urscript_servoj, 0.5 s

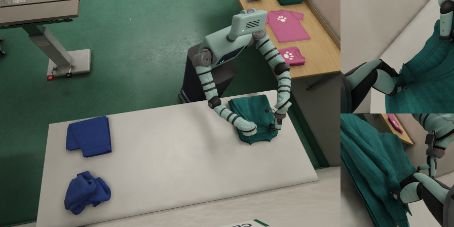R joints 66 16 5 64 97 -130 -20, 627 -142 69, 5 -2 -100, 6 100 -1, 0, tips 21 42 101, 15 57 105, 3 51 104. L joints 88 25 -61 58 74 -71 55, 696 9 70, 0 -1 -100, -95 31 0, 1, tips 13 -25 104, 18 -39 104, 3 -39 106. Torso joints 177. Base. Camera 638 -771 1147, -33 18 -93, 48 88 0
servoj([1.1602, 0.2878, 0.0942, 1.1097, 1.6882, -2.2705, -0.3512]) # right
rq_move(255) # right
set_thumb([0.021, 0.042, 0.101]) # right
set_index([0.015, 0.057, 0.105]) # right
set_middle([0.003, 0.051, 0.104]) # right
servoj([1.5377, 0.4339, -1.0567, 1.0122, 1.2911, -1.2446, 0.9599]) # left
rq_move(252) # left
set_thumb([0.013, -0.025, 0.104]) # left
set_index([0.018, -0.039, 0.104]) # left
set_middle([0.003, -0.039, 0.106]) # left
set_torso([0.177])
set_base([0.000, 0.000, 0.0000])

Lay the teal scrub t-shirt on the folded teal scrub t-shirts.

servoj([1.1626, 0.2884, 0.0988, 1.0814, 1.6882, -2.2631, -0.3592]) # right
rq_move(60) # right
set_thumb([0.012, -0.002, 0.103]) # right
set_index([0.018, 0.078, 0.105]) # right
set_middle([0.003, 0.075, 0.105]) # right
servoj([1.5309, 0.4280, -1.0590, 1.0033, 1.2809, -1.2318, 0.9556]) # left
rq_move(63) # left
set_thumb([0.013, 0.001, 0.104]) # left
set_index([0.018, -0.078, 0.104]) # left
set_middle([0.004, -0.073, 0.106]) # left
set_base([0.000, 0.000, 0.0002])
